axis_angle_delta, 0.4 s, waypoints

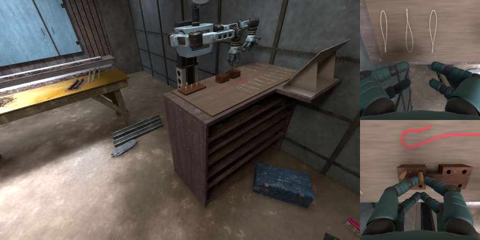R 430 66 998, 0 0 -100, 1 -100 0, 6, tips 19 -8 130, 19 14 131, -19 6 131, -19 -4 131. L 343 358 1024, 0 0 -100, 0 -100 0, 34, tips 19 25 109, 19 -25 110, -19 -25 110, -19 25 110. Base. Camera 1301 -957 1403, -71 41 -57, 55 83 -8

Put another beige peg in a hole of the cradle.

right position: 0.0 0.0 -0.4; gripper: 0.0; thumb: 0.0 0.9 -0.4; index: 0.0 -1.7 -0.8; middle: 0.0 -1.4 -0.7; ring: 0.0 1.6 -0.8
left position: 0.0 0.0 0.0; gripper: 3.4; thumb: 0.0 0.0 0.0; index: 0.0 0.0 0.0; middle: 0.0 0.0 0.0; ring: 0.0 0.0 0.0
base: 0.0 0.0 0.0
